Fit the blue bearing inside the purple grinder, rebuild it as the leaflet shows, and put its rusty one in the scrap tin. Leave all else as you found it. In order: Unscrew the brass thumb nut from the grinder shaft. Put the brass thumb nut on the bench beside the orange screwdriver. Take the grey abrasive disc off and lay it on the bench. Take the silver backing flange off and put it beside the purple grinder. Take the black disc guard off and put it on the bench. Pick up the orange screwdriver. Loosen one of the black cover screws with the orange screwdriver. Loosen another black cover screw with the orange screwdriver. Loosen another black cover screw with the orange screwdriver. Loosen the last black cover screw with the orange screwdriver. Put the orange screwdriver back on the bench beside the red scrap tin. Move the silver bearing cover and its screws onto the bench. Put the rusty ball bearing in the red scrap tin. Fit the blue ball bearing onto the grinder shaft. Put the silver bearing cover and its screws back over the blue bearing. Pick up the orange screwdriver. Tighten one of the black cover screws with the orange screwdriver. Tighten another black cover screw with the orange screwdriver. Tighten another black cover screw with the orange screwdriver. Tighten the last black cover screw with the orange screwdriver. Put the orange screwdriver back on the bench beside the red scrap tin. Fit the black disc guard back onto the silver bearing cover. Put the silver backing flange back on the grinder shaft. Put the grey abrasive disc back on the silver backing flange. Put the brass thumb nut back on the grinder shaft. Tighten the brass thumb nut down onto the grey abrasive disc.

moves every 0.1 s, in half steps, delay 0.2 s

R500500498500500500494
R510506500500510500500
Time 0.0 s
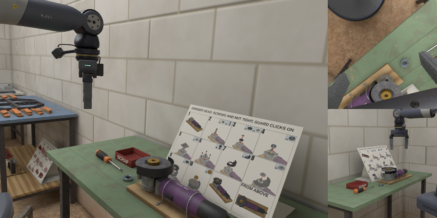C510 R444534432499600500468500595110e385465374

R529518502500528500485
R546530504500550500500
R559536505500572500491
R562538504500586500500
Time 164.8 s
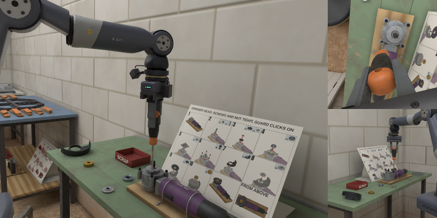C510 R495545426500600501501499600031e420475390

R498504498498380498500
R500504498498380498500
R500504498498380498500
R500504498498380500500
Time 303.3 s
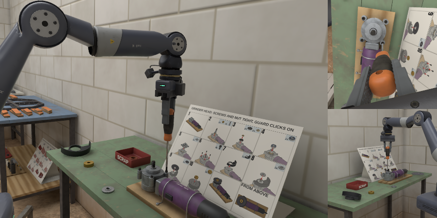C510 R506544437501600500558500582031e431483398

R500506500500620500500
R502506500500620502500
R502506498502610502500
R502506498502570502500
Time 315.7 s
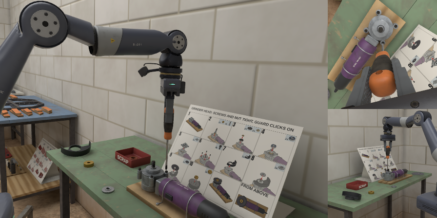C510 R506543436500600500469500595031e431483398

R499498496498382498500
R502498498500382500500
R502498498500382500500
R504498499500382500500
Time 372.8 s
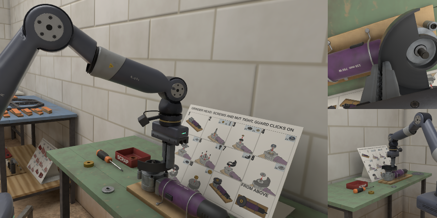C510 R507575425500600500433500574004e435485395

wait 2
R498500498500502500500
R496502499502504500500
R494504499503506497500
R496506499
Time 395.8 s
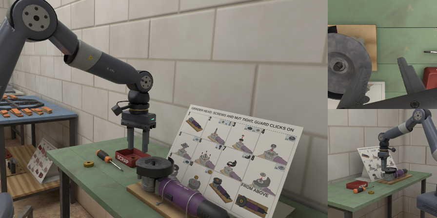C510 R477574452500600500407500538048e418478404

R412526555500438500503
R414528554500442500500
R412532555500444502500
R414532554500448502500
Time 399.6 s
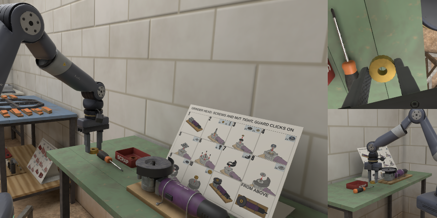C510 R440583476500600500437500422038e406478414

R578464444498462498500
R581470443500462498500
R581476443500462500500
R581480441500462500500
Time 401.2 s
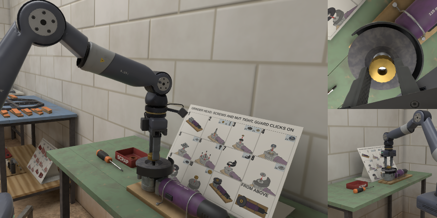C510 R496573437500600500527500404038e429482399

hold
R498500498
R498502498
R500506498
R500508498
R497508497
R498506498
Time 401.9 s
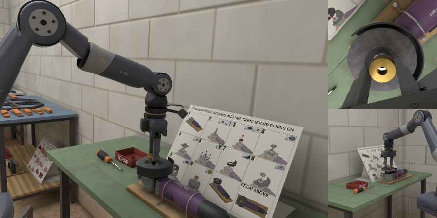C510 R496574437500600500527500404038e429482399

R500506498
R500508498
hold
hold
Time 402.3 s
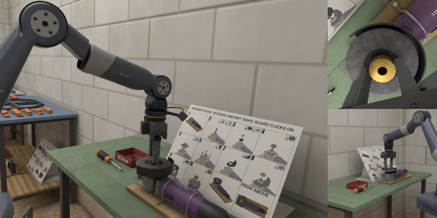C510 R496576437500600500527500404038e430482399

R500500498
hold
R498500498500524498500
R498500498500568498500
R498500498500598500500
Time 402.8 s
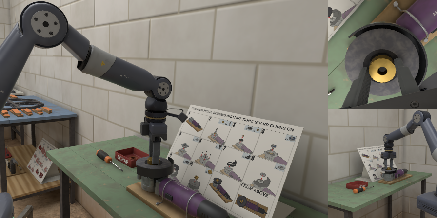C510 R496576437500600500513500401038e430482399

R498500498500608500500
R498500498502608500500
R498500498502610500500
R498500498502610502500
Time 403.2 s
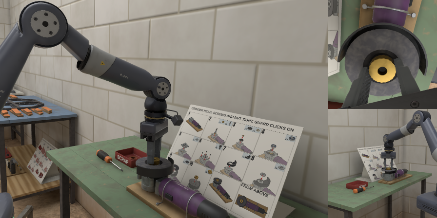C510 R496576437500600500437500422038e430482399

R498500498502610500500
R498500498502610500500
R500500498502610500500
R500500498502610500500
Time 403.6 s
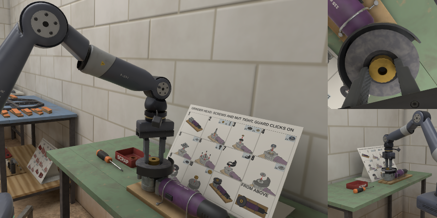C510 R496576437500600499401500483038e430482399

R500500498502610500500
R500500498502612500500
R500500498502608498500
R500500498502608498500
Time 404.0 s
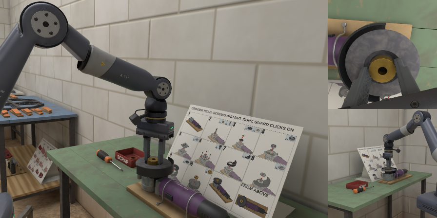C510 R496576437500600500428500570038e430482399

R500500498502610500500
R500500498502608500500
R500500498502608500500
R500500498502610500500
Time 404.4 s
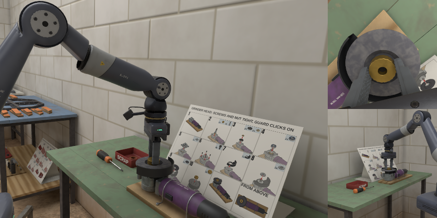C510 R496577437500600500503500600038e430482399

R500500498502610500500
R500500498502610500500
R500500498502610500500
R500500498504610499500
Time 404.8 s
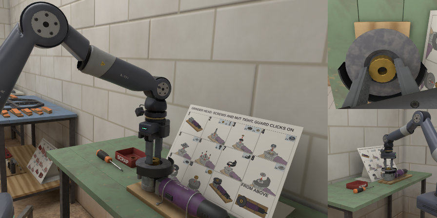C510 R496577437500600499568501573038e430483400

R500500498503612497500
R499500496502610498500
R499500496500608498500
R499500496500610498500
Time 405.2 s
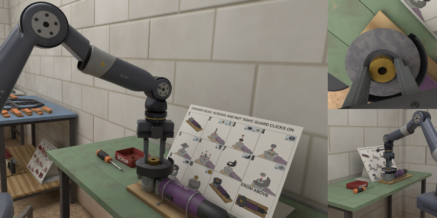C510 R496577437499600500599501489038e430483399

R499500496500610498500
R499500496500586498500
R499500496500540498500
hold
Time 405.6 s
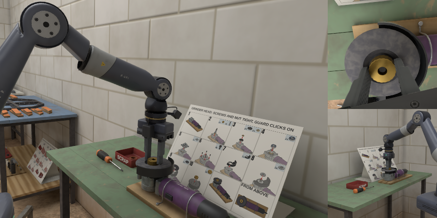C510 R496577437500600500572500431038e430483399

hold
R500498498500500500500
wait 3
R500498498500500500510
R500498498500500500508
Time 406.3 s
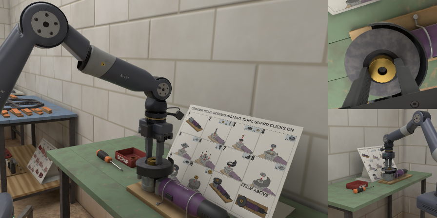C510 R496577437500600500569500427040e430483399

R498498498500496500500
R498498498500460498500
R498494498500414498500
R498494498498392500500
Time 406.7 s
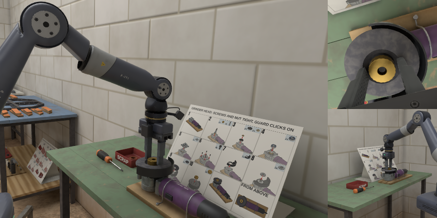C510 R496577437500600500577500436046e430482399

R500496498498386500500
R500500498500386500500
R499500496500386500500
R499498496500386500500
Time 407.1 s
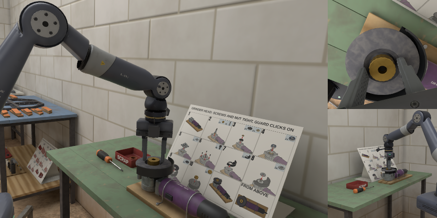C510 R496576437500600500599500515046e430482399

R498498498500384500500
R498498498498384500500
R498498498498384500500
R500498500500386500500
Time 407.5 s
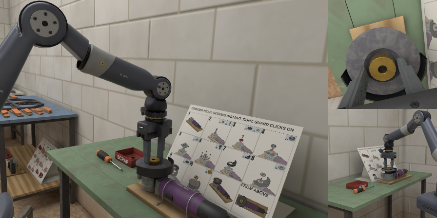C510 R496576437500600500552500585046e430482399

R500498498500386500500
R500500498500384500500
R500500498498384500500
R500498498498384500500
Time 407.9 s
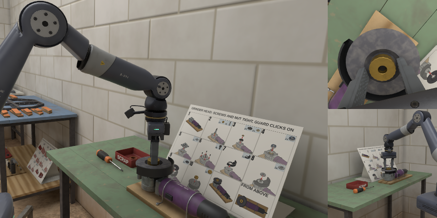C510 R496576437500600500469500595046e430482399

R498498498500384500500
R498498498500384500500
R500498498500384498500
R500498498500384498500
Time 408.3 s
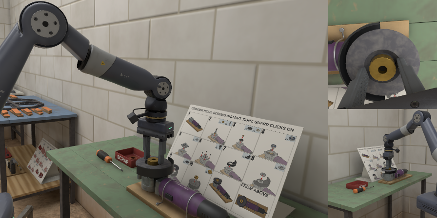C510 R496576437500600500407500538046e430482399

R498500498498386500500
R498498498498386500500
R500498498500384500500
R500498498500384500500
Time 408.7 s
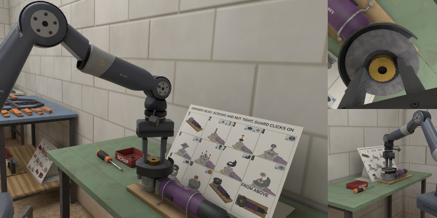C510 R496576437500600500417500444046e430482399

R500500498500388500500
R498500498500424500500
R498498498500470498460
R498498498500494498460
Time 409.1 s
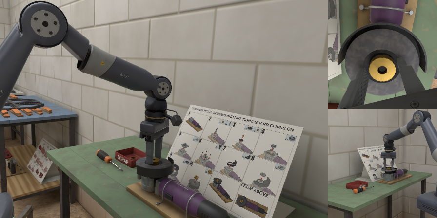C510 R496576437500600500470500405046e430482399

R500498498500500500460
R500498498500500500490
R500498498500504500490
R500498498500540500490
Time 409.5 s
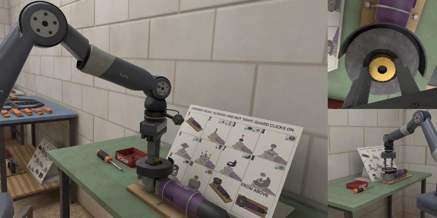C510 R496576437500600500470500404037e430482399

R500498498500586500500
R500498498502608500500
R500498498502614500500
R500498498502614500500
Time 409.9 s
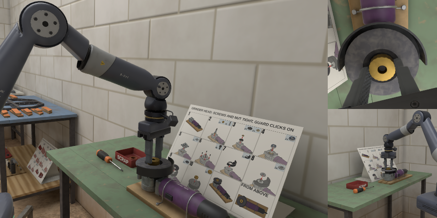C510 R496576437500600500426500433037e430482399

R500498498502616500500
R500498498502616500500
R500500498502616500500
R500500498500616500490
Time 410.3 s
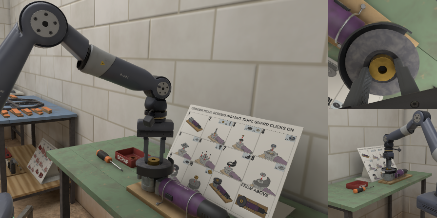C510 R496576437500600500401500512036e430482399

R500500498500618500490
R500500498502616500490
R500500498502616500500
R500500498502614500500
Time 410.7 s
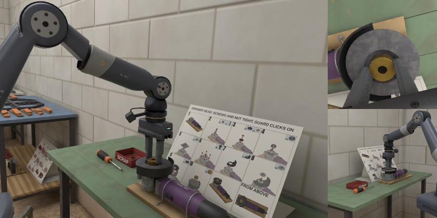C510 R496576437500600500455500589036e430482399

R500500498502616500500
R500500498502614500500
R500500498502616500500
R500500498502618500500
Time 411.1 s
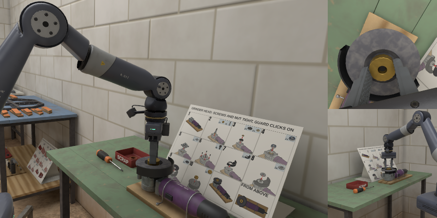C510 R496576437500600499539501592036e430482399

R500500498502616498500
R500500498502616498500
R500500498503616497500
R500500498503614497500
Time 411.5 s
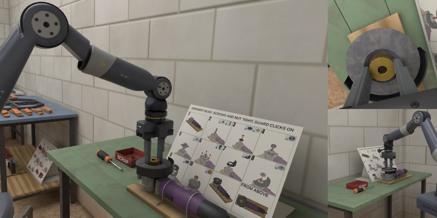C510 R496576437499600499592501539036e430483400

R500500498502616498500
R500500498502618500500
R500500498502612498500
R500498498500576498500
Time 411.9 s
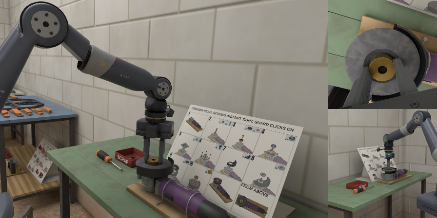C510 R496576437500600500584501446036e430482399

R500498498500532500500
hold
hold
R500498498500500500510
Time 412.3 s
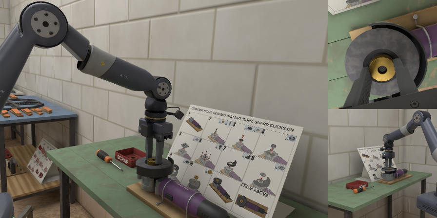C510 R496576437500600500569500427036e430482399

hold
hold
R498500498
R498500498500482500500
